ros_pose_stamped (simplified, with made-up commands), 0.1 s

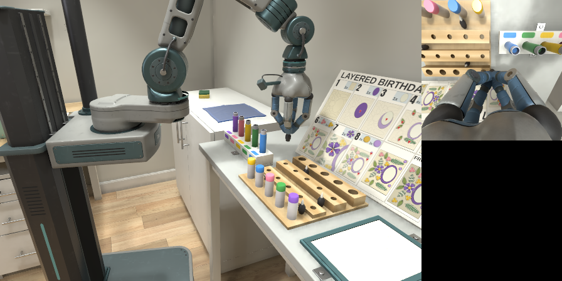R 559 -80 128, 1 0 -100, 52 85 0, 0, tips 0 -7 158, 8 0 158, 0 9 158, -7 0 158. Base. Camera 255 -813 406, 9 92 -38, 99 -11 -3
pose: {position: {x: 0.5589, y: -0.0802, z: 0.1276}, orientation: {x: 0.269, y: 0.963, z: 0.000, w: 0.004}}
gripper: {position: 0.0000}
thumb: {thumb_x: 0.0000, thumb_y: -0.0072, thumb_z: 0.1581}
index: {index_x: 0.0083, index_y: 0.0000, index_z: 0.1576}
middle: {middle_x: 0.0000, middle_y: 0.0087, middle_z: 0.1584}
ring: {ring_x: -0.0075, ring_y: 0.0000, ring_z: 0.1581}
base: {forward: 0.0000, left: 0.0000, turn_left: 0.000}

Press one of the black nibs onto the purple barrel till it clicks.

pose: {position: {x: 0.5371, y: -0.0380, z: 0.1494}, orientation: {x: 0.269, y: 0.963, z: 0.000, w: 0.001}}
thumb: {thumb_x: 0.0000, thumb_y: 0.0059, thumb_z: 0.1507}
index: {index_x: -0.0089, index_y: 0.0000, index_z: 0.1469}
middle: {middle_x: 0.0000, middle_y: -0.0103, middle_z: 0.1471}
ring: {ring_x: 0.0101, ring_y: 0.0000, ring_z: 0.1476}
base: {forward: 0.0001, left: 0.0000, turn_left: 0.000}
